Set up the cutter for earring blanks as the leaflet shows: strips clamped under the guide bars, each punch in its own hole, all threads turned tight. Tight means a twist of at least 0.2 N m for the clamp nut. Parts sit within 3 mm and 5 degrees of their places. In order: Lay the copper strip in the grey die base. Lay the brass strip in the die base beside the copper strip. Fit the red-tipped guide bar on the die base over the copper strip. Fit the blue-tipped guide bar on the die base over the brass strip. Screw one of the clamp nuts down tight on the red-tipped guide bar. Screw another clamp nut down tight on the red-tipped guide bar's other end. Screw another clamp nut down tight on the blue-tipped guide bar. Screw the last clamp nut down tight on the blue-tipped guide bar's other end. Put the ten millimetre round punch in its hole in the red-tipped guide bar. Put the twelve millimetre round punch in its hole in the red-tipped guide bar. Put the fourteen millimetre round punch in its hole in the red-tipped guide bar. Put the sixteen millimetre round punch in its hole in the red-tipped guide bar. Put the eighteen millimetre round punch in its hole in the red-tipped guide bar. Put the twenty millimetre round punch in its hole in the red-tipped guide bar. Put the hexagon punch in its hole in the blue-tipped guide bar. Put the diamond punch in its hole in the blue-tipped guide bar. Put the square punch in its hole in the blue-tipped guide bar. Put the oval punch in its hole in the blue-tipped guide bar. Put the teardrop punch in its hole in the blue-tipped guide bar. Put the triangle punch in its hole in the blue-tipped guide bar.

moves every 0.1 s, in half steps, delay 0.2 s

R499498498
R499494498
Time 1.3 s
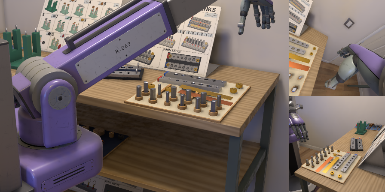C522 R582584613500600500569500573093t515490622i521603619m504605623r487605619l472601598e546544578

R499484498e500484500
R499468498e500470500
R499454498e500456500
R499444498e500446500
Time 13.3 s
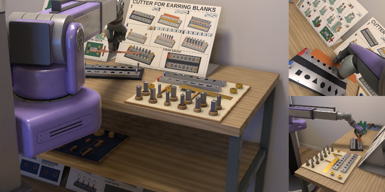C522 R463631712494600500510500600013t516534620i523560622m506566622r492528564l483531557e464579657

R496498501502500499500
hold
hold
hold
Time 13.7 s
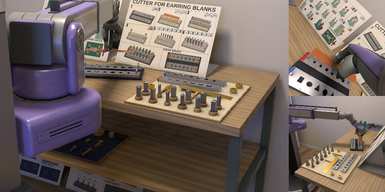C522 R460631715494600501508500600013t516534620i523559622m506566622r492528564l483531557e461579661

R504504494
R506514493499502498500
R506532493
R503546497
R501542497
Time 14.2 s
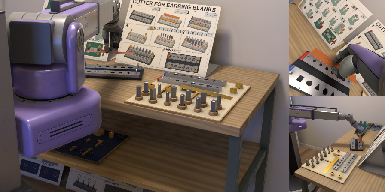C522 R460633714495600500509500600013t516534620i523559622m506566622r492528564l483531557e461580661

R501526497
R501508497
hold
hold
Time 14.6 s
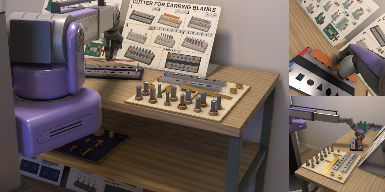C522 R461641714495600500509500600013t516534620i523559622m506566622r492528564l483531557e461587661

hold
R501502497501498502500
R501508497501496504500
R503514497501496504500
R503518497501498504500
R501518497
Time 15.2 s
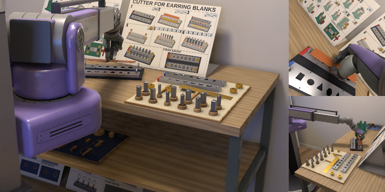C522 R461642714494600501508500600013t516534620i523559622m506566622r492528564l483531557e462589661

R501516497501500502500
R499514498
R501510497
hold
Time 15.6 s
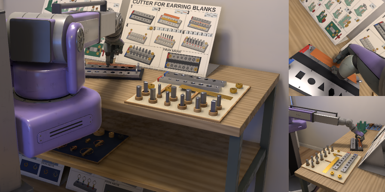C522 R461646714492600501507500600013t516534620i523559622m506566622r492528564l483531557e463592661

hold
Rt500505498
R500498500t500501499i501503501m500497499r499501502l501500502
Rt499494501i501509501m500503500r499501506l500500505
Rt499489502i501512501m500507501r499502511l499501512
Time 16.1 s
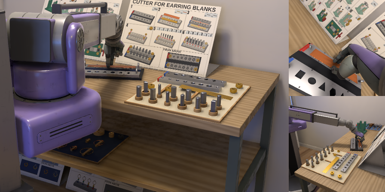C522 R461648714492600501507500600013t516534620i523560622m506565622r492528564l483531557e463594661

Rt499489502m500508501r500502507l500501508
Rm500507501r500502505l500501504
Rt500497500m500506500r500501503l500501502
Rm500501500l500501502
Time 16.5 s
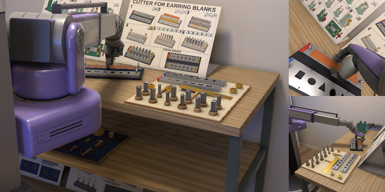C522 R461648714492600501507500600032t515524622i524571623m506571623r492530574l482531566e463594661

Rr500500502l500501504
Rm500498500
hold
R500498500
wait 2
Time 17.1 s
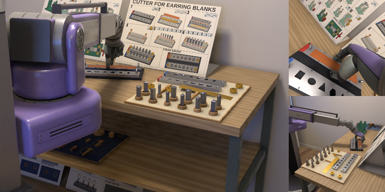C522 R461648714492600501507500600035t515522622i524572623m506573623r492531578l482532570e463594661

hold
R501494497i500501500m500501500
R501490497
R501484497
R499478498
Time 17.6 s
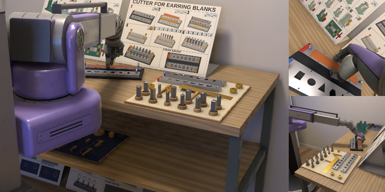C522 R461647714492600501507500600035t515522622i524573623m506573623r492531578l482532570e463594661

R499472498
R501470497
R507474495
R515480488500502500500
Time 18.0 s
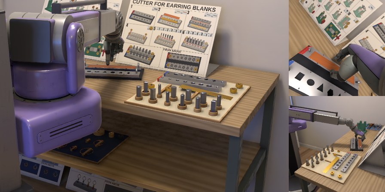C522 R461643714492600501507500600036t515522622i524573623m506574623r492531578l482532570e463591661

R534488472500504500500
R558494457500508500500
R587498437500512500500
R608498423500514500500
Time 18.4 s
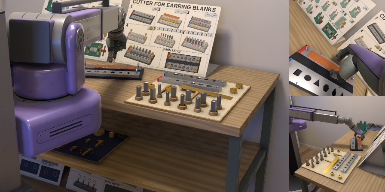C522 R466640711492600501509500600036t515522622i524573623m506574623r492531578l482532570e466587659

R619500412499514498500
R622500411499514498500
R626502410499516498500
R628502409499516498500
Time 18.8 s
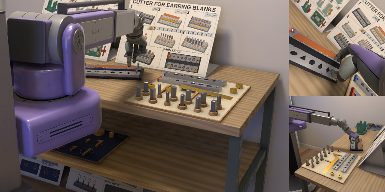C522 R487641696492600502518499598036t515522622i524573623m506574623r492531578l482532570e480587645

R624502410499516498500
R626502410499516498500
R627502407497516499500
R624502410497516499500
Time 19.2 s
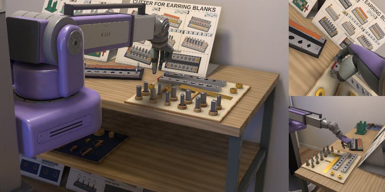C522 R513641678493600503529499596036t515522622i524573623m506574623r492531578l482532570e498588628

R622504411499516498500
R618504415499514498500
R599502428499512498500
R578502445499510498500
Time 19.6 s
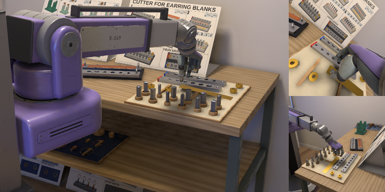C522 R538642660493600504539499592036t515522622i524573623m506574623r492531578l482532570e516589613

R549500465
R525500482497504499500
R508498493
hold
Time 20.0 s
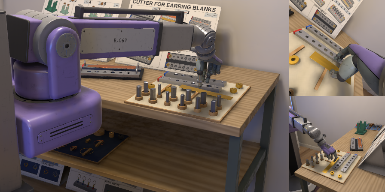C522 R552643650494600504544499590036t515522622i524573623m506574623r492531578l482532570e528589604

hold
hold
R500504500
R500512500
R500520500
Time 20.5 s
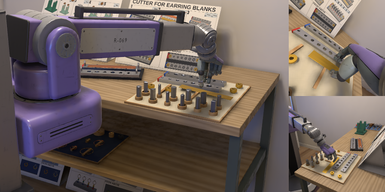C522 R552643650494600503545500589036t515522622i524573623m506574623r492531578l482532570e529589604

R499524498
R499522498500498500500
R501520497
R501516497
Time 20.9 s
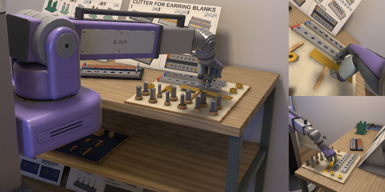C522 R552647650494600503545500589036t515522622i524573623m506574623r492531578l482532570e529592604

R501510497
R499502498
hold
hold
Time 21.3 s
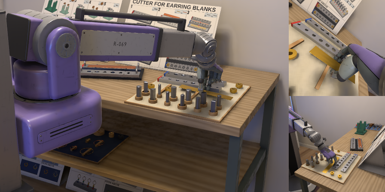C522 R552651650494600503544500590036t515522622i524573623m506574623r492531578l482532570e529595604

Rt500503500i500498500m500497500
Rt500505500i500496500m500495500
Ri500496500m500495500
Rt500504500i500496500m500495500
Rt500499500i500496500m500499500
Rt500500499i499500500m500499500
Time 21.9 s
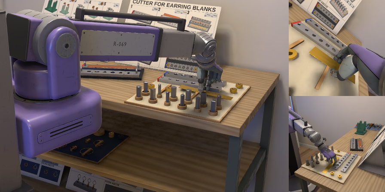C522 R552651650494600503544500590028t515526622i524570623m506570623r492531578l482532570e529595604

Rt500506499i499499500m500497499r500500499l501500500
Rt501509498i500498500m500496499r500499496l501499497
Ri500497499l501499496
Ri500495499m500495498r500499496
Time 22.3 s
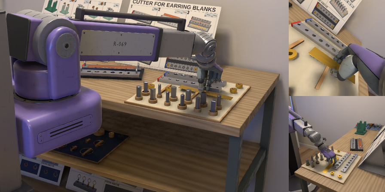C522 R552650650494600503544500590026t515527622i523569623m507569623r492531578l482532570e529595604

Rt500506499r500499496l501500497
R499498498i500497500r500499496l501500497
R499494498t500504499m499497500r500499496
R500490500t500505498r500499496l501500498
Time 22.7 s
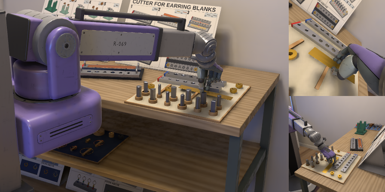C522 R552650650494600503544500590018t515532621i524566622m507565622r492530573l483531565e529595604

R500482500t501506498i499497499m500497499r500499496l501500497
R499472498t501507498r500500496l501500497
R499464496i500498499m500495498r500500496l501500497
R500462496r500500496l501500497
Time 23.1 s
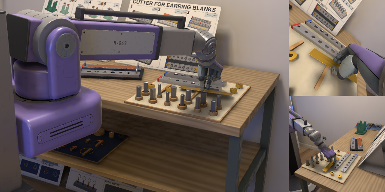C522 R552648650494600503544500590015t516534620i523563622m506565622r492529569l483531561e529594604

R501470497
Rr499500497l500500499
R499494498
hold
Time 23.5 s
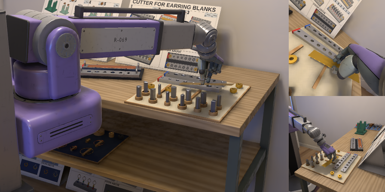C522 R552642650494600503544500590013t516535620i523562621m506565622r492528565l483531558e529588604

Rl501500500
R499496498
R496488501
R489480504
R471476513500498500500
R451478523501494502500
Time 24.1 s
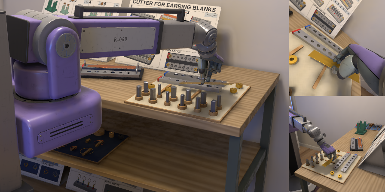C522 R552641650494600503544500590013t516535620i523562621m506565622r492528564l483531557e529587604

R427486534501490504500
R408494545503488503500
R394498553504488505500
R390498554502488506500
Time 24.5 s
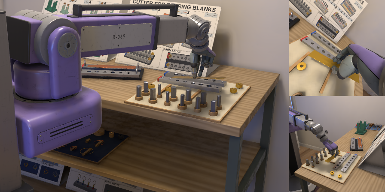C522 R543637655493600503541501591013t516535620i523562621m506565622r492528564l483531557e522584608

R388498555502486506500
R390498554502486506500
R390498554502488506500
R388498555503488507500
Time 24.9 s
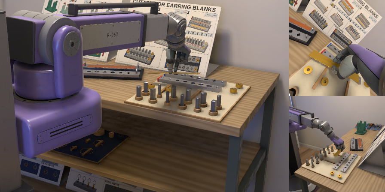C522 R521637666490599503533500594013t516535620i523562621m506565622r492528564l483531557e507584616

R390498554503486507500
R390498554503486507500
R388498555502486506500
R390498554502486506500
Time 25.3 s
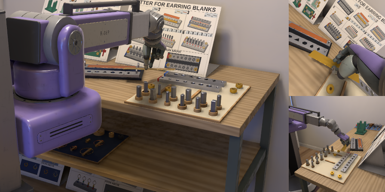C522 R498637678486599503524500597013t516535620i523562621m506565622r492528564l483531557e492585625

R394498553502488506500
R399498551502488506500
R416504543502490506500
R437510530502492506500
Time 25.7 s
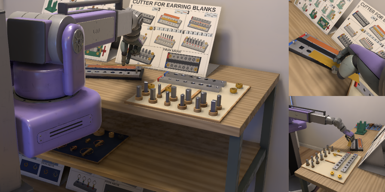C522 R476637689483598502515500599013t516535620i523562621m506565622r492528564l483531557e477585636

R461516517
R479516508501498502500
hold
hold
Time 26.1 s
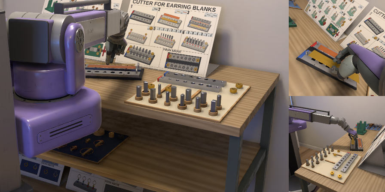C522 R462640697480598502509500600013t516535620i523562621m506565622r492528564l483531557e468588643

R501498497
hold
hold
R501502497499500498500
R500506496
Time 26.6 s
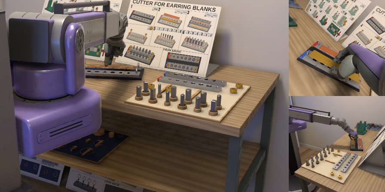C522 R461641697479598502509500600013t516535620i523562621m506565622r492528564l483531557e467589643

R499512496499502496500
R499516496
R499518496
R501516497
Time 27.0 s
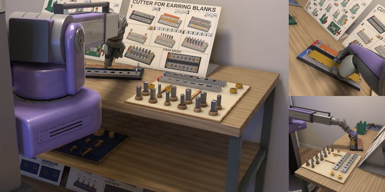C522 R461643697481598501510501599013t516535620i523562621m506565622r492528564l483531557e467590643

R499512498
R499508498
hold
R501500497
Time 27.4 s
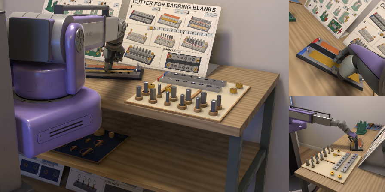C522 R461647697481598501510501599013t516535620i523562621m506565622r492528564l483531557e466593644

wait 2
Rt500504499i500501501m500496499r500501500l500500501
Rt500498500i500505501m500501500r500501505l501500506
Rt499490501i500509501m500506500r500501506l500501510
Rt499488502i500509501m500507501r499502511l500501511
R500498500t499488502m500508501
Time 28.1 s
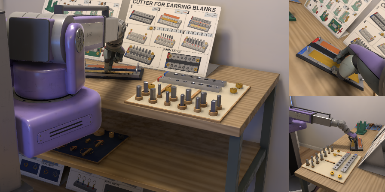C522 R461647697481598501510501599016t516534620i523565622m506565622r492529568l483531560e466594643

Rt500495501m500506501r499501505l500501506
Rm500505501r500501502l500501502
R501498497m500501500l500501502
Rm500499500
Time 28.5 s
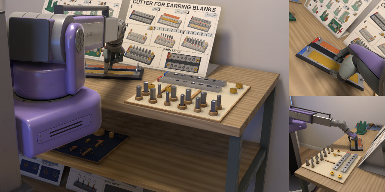C522 R461648697481598501510501599036t515522622i523572623m506574623r491531578l482532570e466594644

Rm500498500
R500498500
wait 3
R501494497t500498500i500503500m500502500
R501490497t500494500i500507500m500506500
R501484497
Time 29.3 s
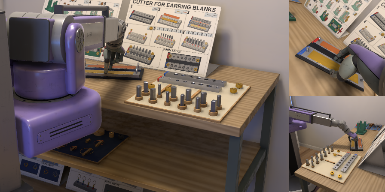C522 R461648697481598501510501599035t515522622i523572623m506573623r491532579l482532570e466594644

R499478498
R500472500
R502468499
R507464495
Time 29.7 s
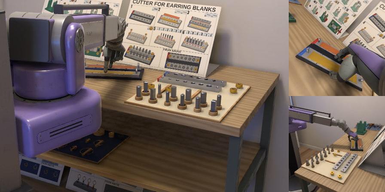C522 R461645697481598501510501599046t515517622i523579623m506578623r491532579l482532570e466592644

R516462492501502497500
R543468484500506496500
R574480474500510496500
R608494463500514494500
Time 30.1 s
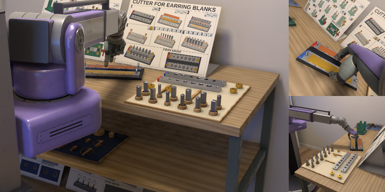C522 R462639697482598501511500599047t515516622i523579623m506579623r491532579l482532570e467586643

R629502456499516492500
R640508451498518490500
R644510450496520491500
R644514452496520489500
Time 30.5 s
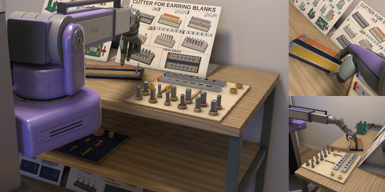C522 R482637690486599503519500598047t515516622i523579623m506579623r491532579l482532570e479584637

R646516451496520489500
R644516452498518488500
R638514452498518490500
R619512459496516491500
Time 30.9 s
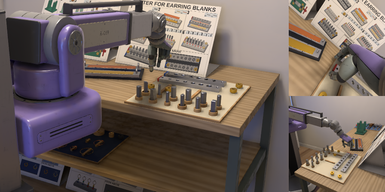C522 R511640681493600502532501595047t515516622i523579623m506579623r491532579l482532571e498586630

R596510466497514493500
R562506479498508494500
R534504487499504496500
hold
